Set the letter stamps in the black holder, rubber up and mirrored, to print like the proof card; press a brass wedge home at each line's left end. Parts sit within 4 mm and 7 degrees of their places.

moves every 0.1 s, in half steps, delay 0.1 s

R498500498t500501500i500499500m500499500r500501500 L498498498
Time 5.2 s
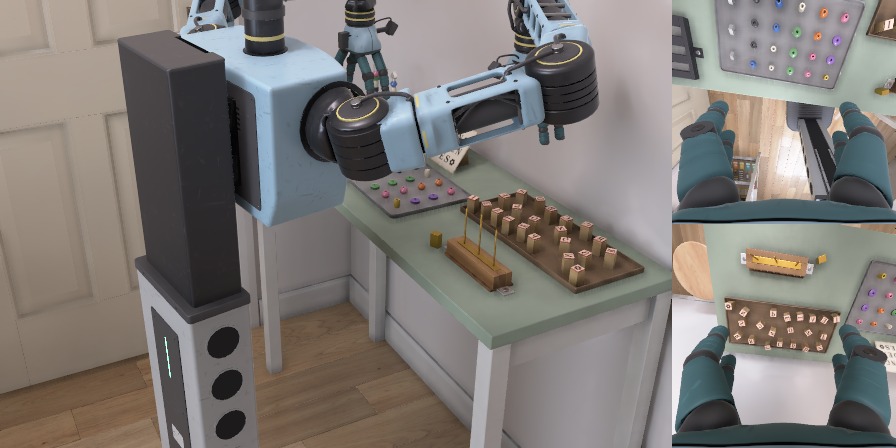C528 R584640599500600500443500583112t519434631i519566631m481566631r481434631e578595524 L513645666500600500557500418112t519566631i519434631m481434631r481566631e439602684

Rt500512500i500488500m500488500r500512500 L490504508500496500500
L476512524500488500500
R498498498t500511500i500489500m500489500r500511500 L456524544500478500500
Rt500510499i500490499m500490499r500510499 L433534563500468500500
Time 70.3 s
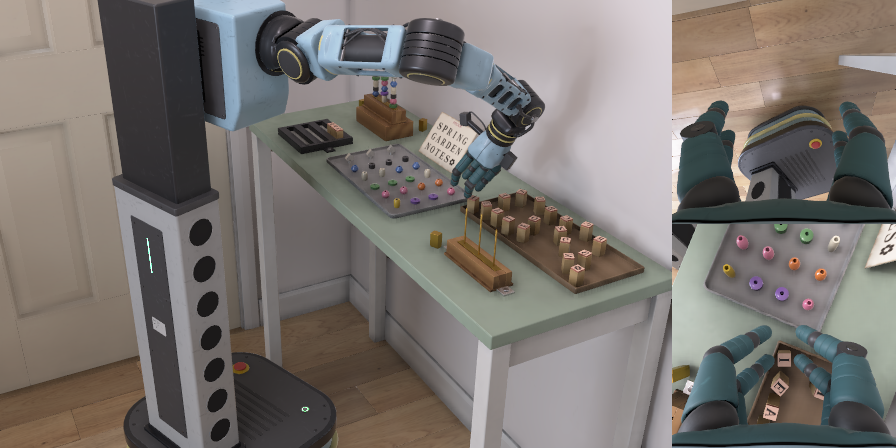C528 R567689640465588531566501575024t519480631i519520631m481519631r481481631e539601578 L389793741500600500595500530112t519566631i519434631m481434631r481566631e377663743

R498518500
hold
hold
hold
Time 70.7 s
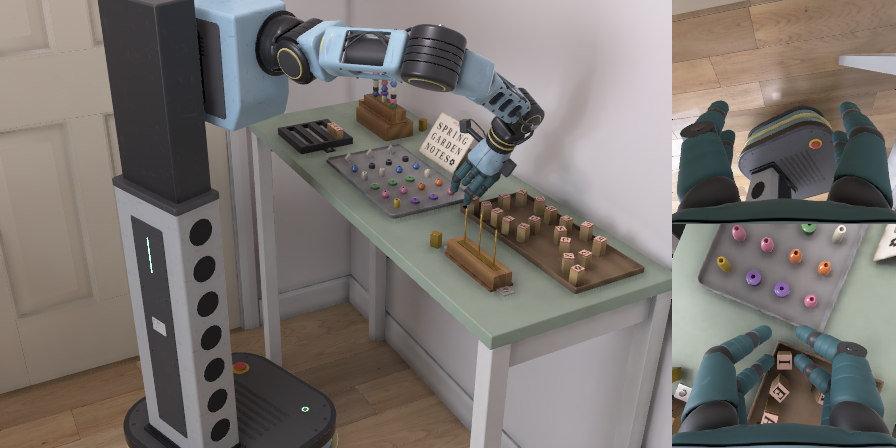C528 R567692640464588531566501575024t519480631i519520631m481519631r481481631e540604578 L389793741500600500595500530112t519566631i519434631m481434631r481566631e377663743

Rt500505500i500496500m500496500r500504500
hold
Ri500496500
Rt500506498i500491497m500492497r500508497
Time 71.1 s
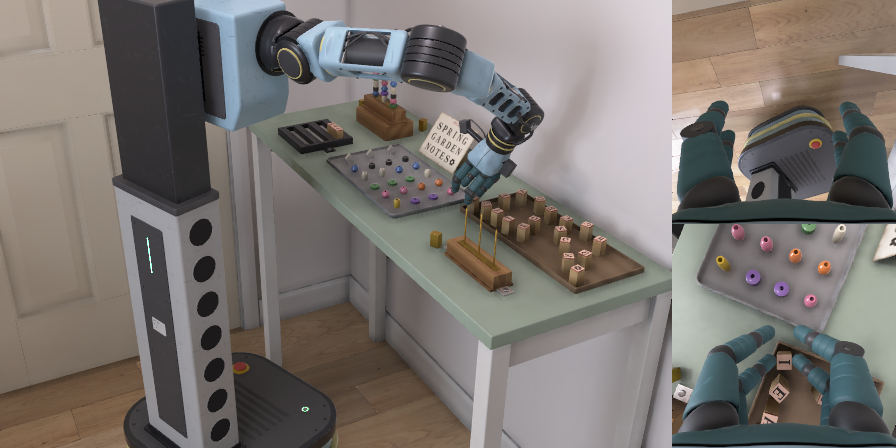C528 R568692640465588531566501575017t519484631i519517631m481517631r481483631e540604578 L389793741500600500595500530112t519566631i519434631m481434631r481566631e377663743

Rt500511495i500483493m500483493r500517493
R498490500t500513494i500480491m500479491r500521491
R498482500t500507497i500488495m500483493r500517493
R498466498t500492504i500510505m500501502r500499502
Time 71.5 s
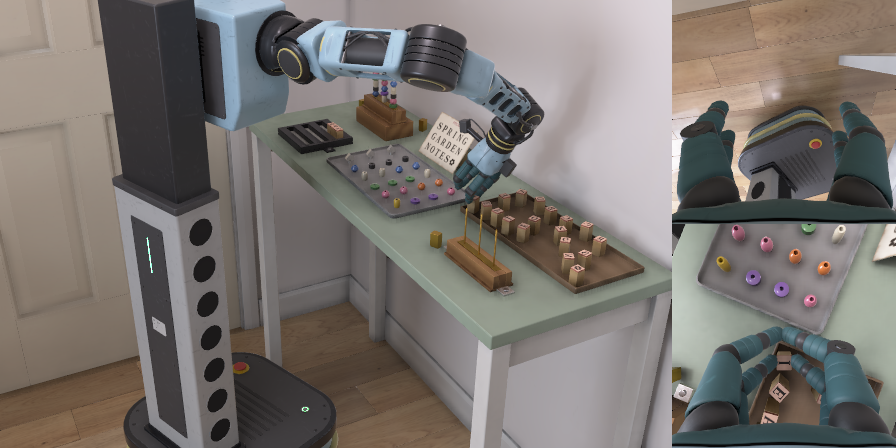C528 R568691640465588531566501575000t519493627i519505626m481514630r481486630e540603578 L389793741500600500595500530112t519566631i519434631m481434631r481566631e377663743

R498456498
R498452500
R498456500
R498470500
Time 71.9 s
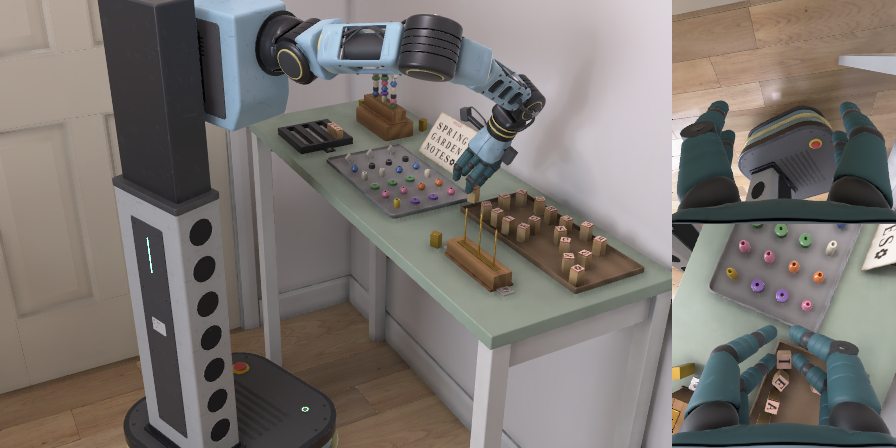C528 R568685640465589530566500575012t519485631i519514631m481516632r481484632e538599577 L389793741500600500595500530112t519566631i519434631m481434631r481566631e377663743

Ri500501500r500501499
Rm500498499
Rr500502499
hold
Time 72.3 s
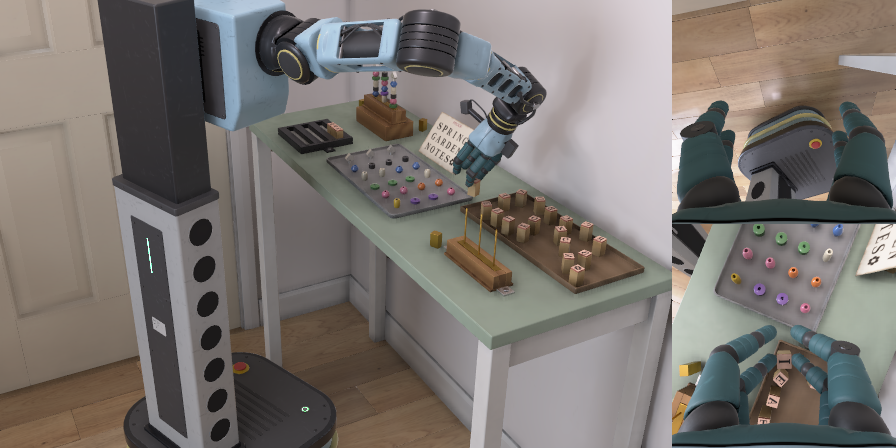C528 R568682640465588531566500575014t519485631i519515631m481516632r481484632e538597577 L389793741500600500595500530112t519566631i519434631m481434631r481566631e377663743

Rm500498499
R496496501r500502499
R492480507m500498499
R484462519500502498500
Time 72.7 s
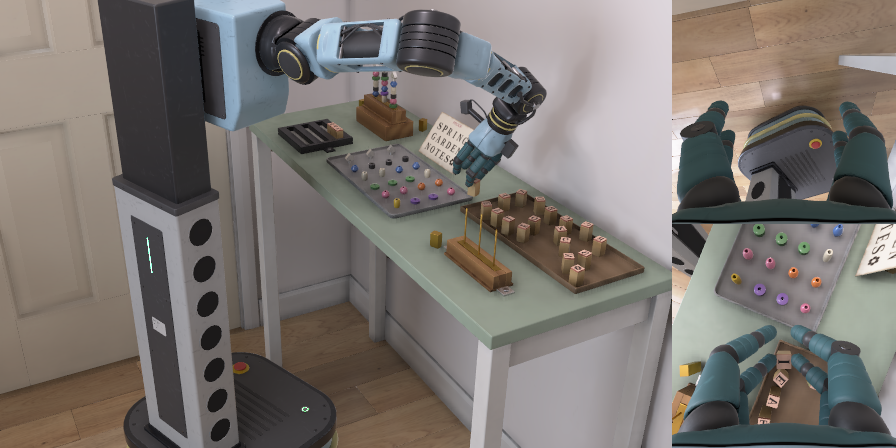C528 R567682640465588531566501575014t519485631i519515631m481516631r481484631e538597577 L389793741500600500595500530112t519566631i519434631m481434631r481566631e377663743

R466456546500506498500m500498499r500503499
R445460576502508500500e499486506
R426474605502510500500
R414486623502512500500
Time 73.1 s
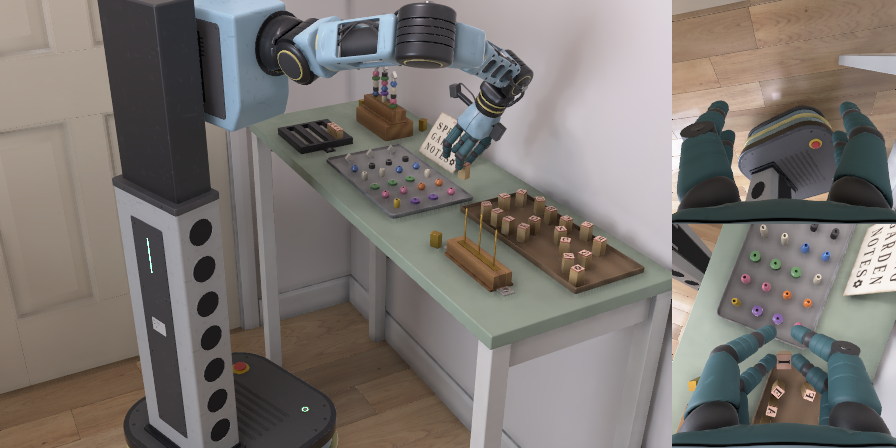C528 R561675649466589532568500573014t519485631i519515631m481516631r481484631e536594577 L389793741500600500595500530112t519566631i519434631m481434631r481566631e377663743

R411494626502512500500m500497499
R410498622502512502500r500503499
R415498619502514500500e530708533
R417498621504516501500e519730563
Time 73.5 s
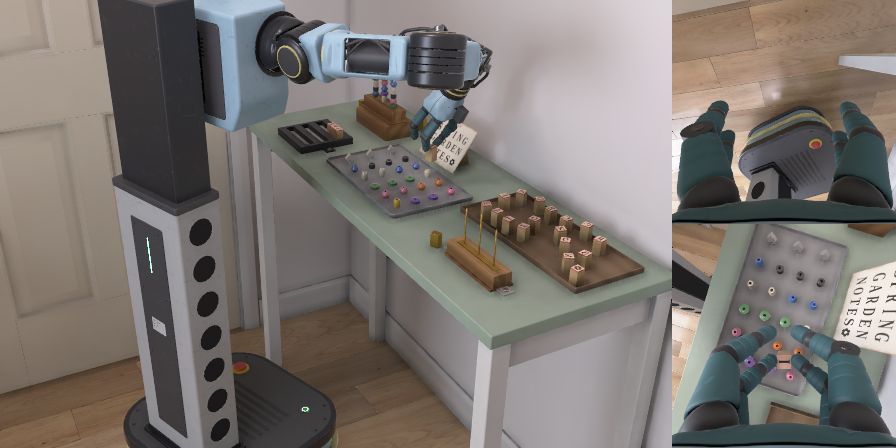C528 R546674670468589533573501569014t519485631i519515631m481515631r481485631e542605580 L389793741500600500595500530112t519566631i519434631m481434631r481566631e376663743

R416496631504518499500m500499500r500501500
R409496638502516498500m500501501r500499501
R405496639500514498500
R403496637500514498500
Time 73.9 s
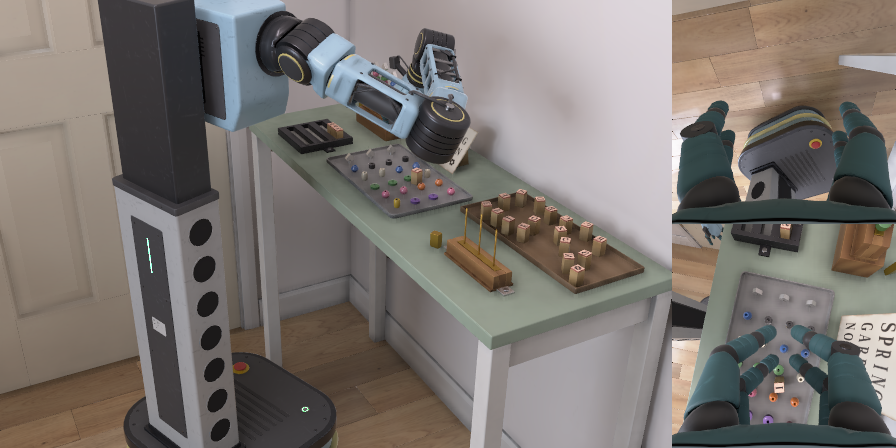C528 R532674692471588537579501561014t519485631i519515631m481514631r481486631e545640594 L389793741500600500595500530112t519566631i519434631m481434631r481566631e377663743

R403498635502514498500m500501500r500499500
R404498633502514498500
R404498633502514498500
R404498633502514498500
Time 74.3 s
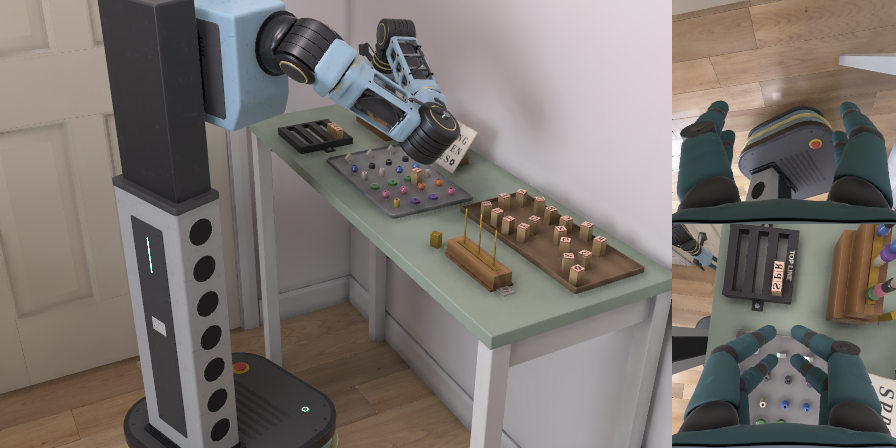C528 R516674716475589539584500554014t519485631i519515631m481515631r481485631e544653622 L389793741500600500595500530112t519566631i519434631m481434631r481566631e377663743

R404504631502514498500
R407508629504514501500
R415524617504514501500
R430544595502510498500
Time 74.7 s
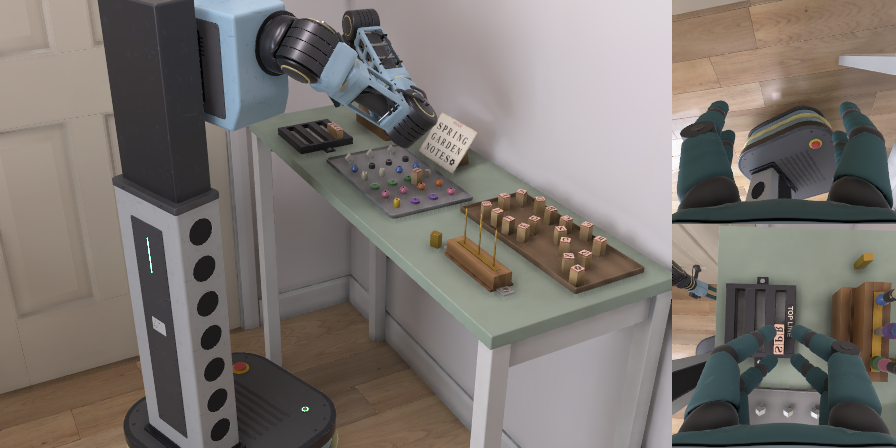C528 R500674739478589541588500547014t519485631i519515631m481515631r481485631e536656647 L389793741500600500595500530112t519566631i519434631m481434631r481566631e377663743

R452560563502508498500
R475562531
R492550509
R500530498
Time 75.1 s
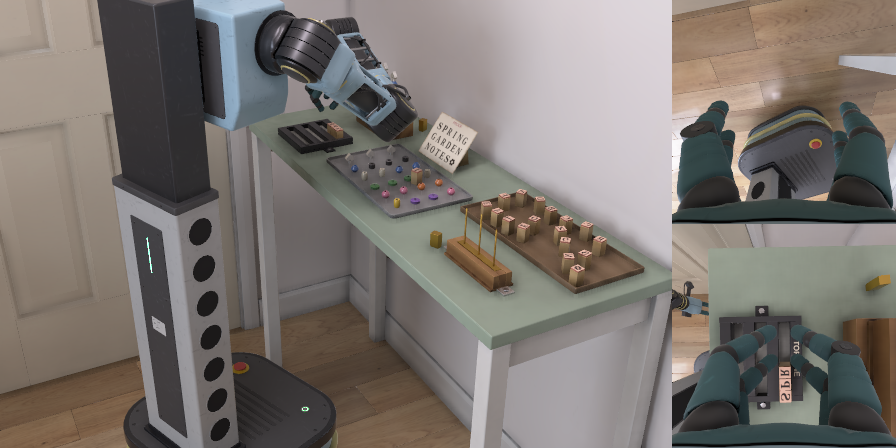C528 R492683750481589542590499543014t519485631i519515631m481515631r481485631e528657658 L389793741500600500595500530112t519566631i519434631m481434631r481566631e377663743

hold
hold
hold
hold
hold
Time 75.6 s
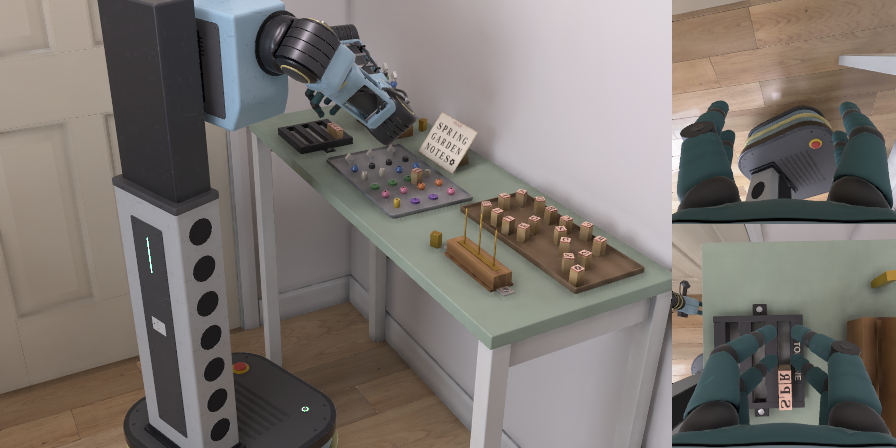C528 R492686750481588542590499543014t519485631i519515631m481515631r481485631e527658657 L389793741500600500595500530112t519566631i519434631m481434631r481566631e377663743

hold
R501500494
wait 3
Rt500499500i500501500m500501500r500499500
Rt500495500i500505500m500505500r500495500
hold
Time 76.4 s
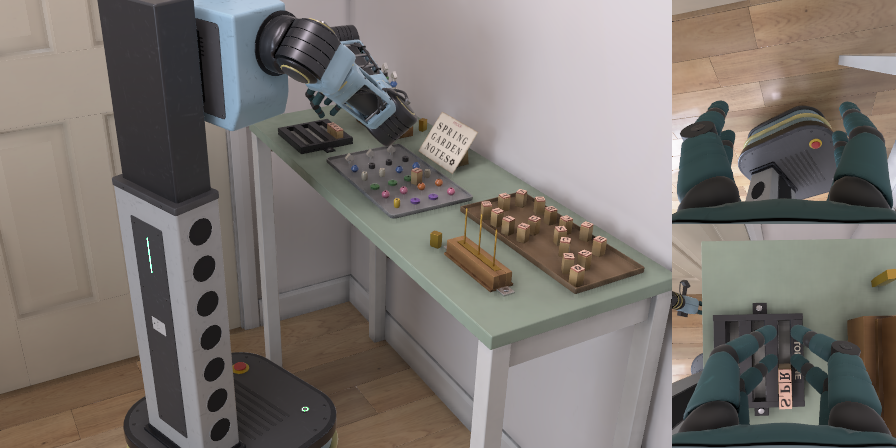C528 R493686750481588542590499543014t519485631i519515631m481515631r481485631e527658656 L389793741500600500595500530112t519566631i519434631m481434631r481566631e377663743

hold
R500498498
hold
hold
R504488493
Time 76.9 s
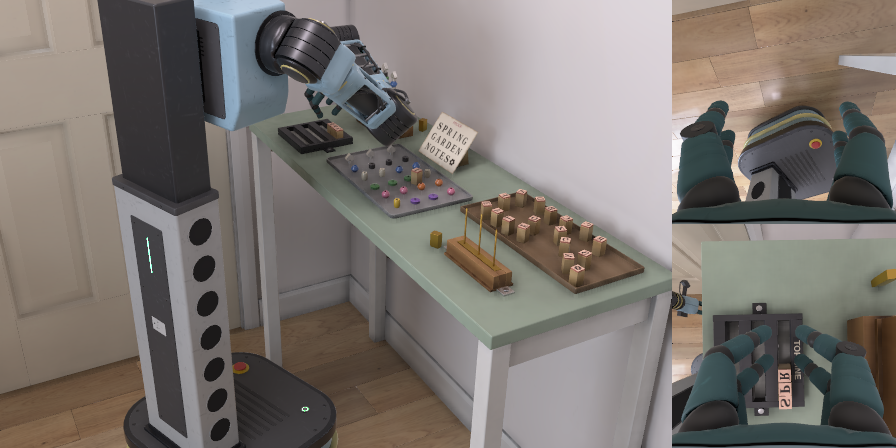C528 R493686750481588542590499543024t519480631i519520631m481520631r481480631e527658657 L389793741500600500595500530112t519566631i519434631m481434631r481566631e377663743

R510472484500498500500
R525460460500496500500
R543460434e544494450
R561472407500494500500e554498420
